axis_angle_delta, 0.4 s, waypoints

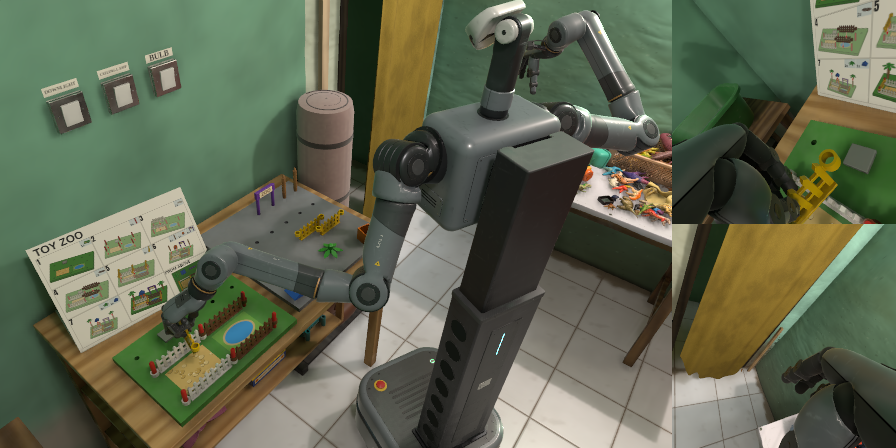R 359 -451 485, 0 -1 -100, 92 -39 0, 96, tips 17 -13 122, 29 106 123, 6 107 125, -18 107 121. L 175 729 135, 0 -2 -100, -8 -100 2, 0, tips 18 -39 123, 24 -57 124, 6 -52 124, -14 -43 56. Base. Camera -659 782 1107, 67 -38 -64, -47 -88 3

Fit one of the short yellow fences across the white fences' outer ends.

right position: 0.0 0.0 0.1; thumb: 0.0 0.0 0.0
left position: -6.3 6.5 0.0; rotation: 0.00 0.05 1.00 13.6; thumb: 0.1 -2.0 -0.8; index: -0.1 1.0 -0.4; middle: 0.0 1.3 -0.7; ring: 0.0 0.0 0.0
base: 0.0 0.0 0.0
